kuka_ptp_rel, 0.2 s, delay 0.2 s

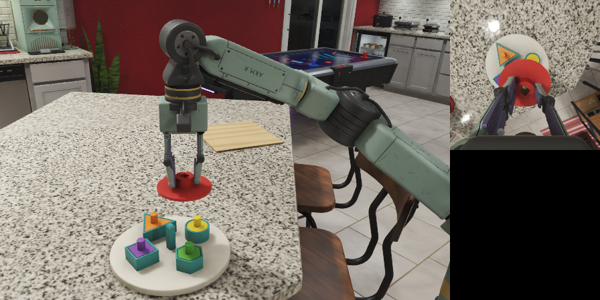R joints 74 115 -77 60 -73 112 -77, 669 -378 184, 0 0 -100, -94 35 0, 34. Torso joints 619. Base. Camera 905 252 514, -42 -82 -38, -89 45 2

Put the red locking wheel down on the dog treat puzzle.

GRIP(25.9)
SET_base({forward 8.8, left 4.7, turn_left -0.37})
